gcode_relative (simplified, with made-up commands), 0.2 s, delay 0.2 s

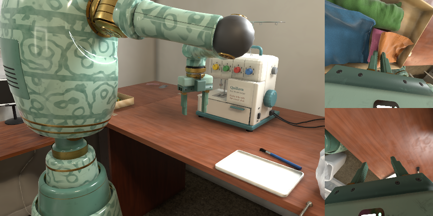R 332 -301 124, 1 -1 -100, 92 -38 1, 66. L 305 352 71, 1 -30 -96, 5 -95 30, 10. Base. Camera -355 -870 416, 65 69 -31, 73 -68 0

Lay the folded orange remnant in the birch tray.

T2 G91 G1 X0.4 Y0.6 Z-6.1 A0.7 B0.1 C0.0 S7.9
